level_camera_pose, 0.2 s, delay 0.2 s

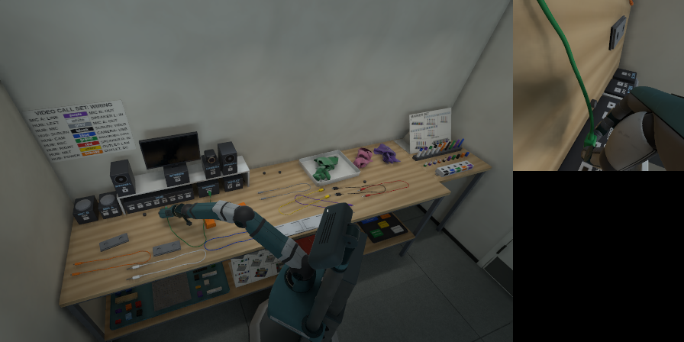R -475 1230 1053, -29 56 78, -94 0 -35, 3, tips 16 34 123, 16 59 125, 6 45 63. Base. Camera 1282, 2 66 75, 100 -3 0
R381807513471556578406500465003t500500500i500500500m500500500 B500500500

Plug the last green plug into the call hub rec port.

R379806517469550581407501464000t501514496i502486495
